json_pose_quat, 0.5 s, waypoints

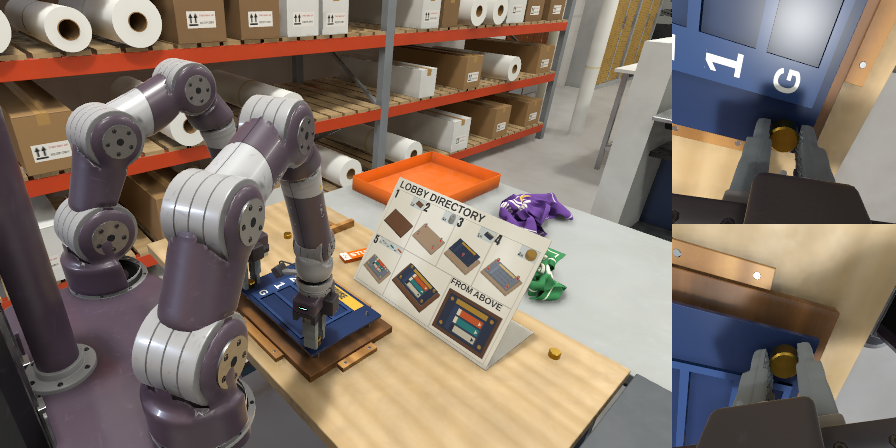R 366 -26 67, 0 -1 -100, -90 -44 0, 24. L 365 231 68, 0 0 -100, -99 -10 0, 24. Base. Camera -77 -593 714, 58 67 -47, 76 -65 2
{"right": {"position": [0.366, -0.026, 0.067], "rotation": [0.003, 0.850, -0.527, 0.001], "gripper": 0.024}, "left": {"position": [0.365, 0.231, 0.068], "rotation": [0.001, 0.743, -0.669, 0.000], "gripper": 0.024}, "base": [0.000, 0.000, 0.000]}

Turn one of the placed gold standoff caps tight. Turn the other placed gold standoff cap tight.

{"right": {"position": [0.367, -0.026, 0.067], "rotation": [0.002, 0.448, -0.894, 0.004], "gripper": 0.000}, "left": {"position": [0.366, 0.229, 0.068], "rotation": [-0.004, 0.281, -0.960, -0.001], "gripper": 0.000}}
